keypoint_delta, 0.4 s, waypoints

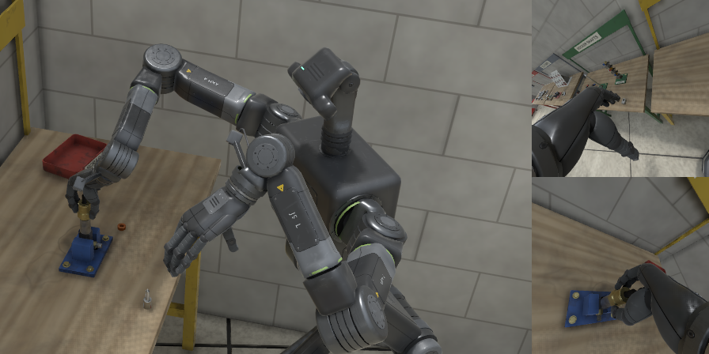R -322 1238 1535, 0 100 0, -80 0 60, 31, tips 13 23 124, 24 69 125, 6 70 125, -10 43 56, -22 42 51. L -22 924 1052, 0 100 1, 90 0 43, 96, tips 15 12 123, 21 -106 124, 4 -106 125, -13 -107 122, -28 -104 102. Base. Camera 1381, 6 58 81, 100 -10 0

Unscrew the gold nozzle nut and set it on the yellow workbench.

R500496500460501475543501524t502500500i500501500m500500500r500498506l501498505 L500500500
